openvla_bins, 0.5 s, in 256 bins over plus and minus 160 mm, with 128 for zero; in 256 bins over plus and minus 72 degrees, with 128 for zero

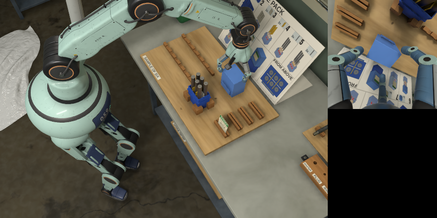R 278 -153 1387, 6 52 85, -46 -74 49, 96, tips 0 -56 146, 48 28 146, -48 28 147. Base. Camera 2067, -6 -51 -86

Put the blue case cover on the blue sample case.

131 146 157 128 127 129 147 128 131 128 125 126 128 131 126 128 128 128 128
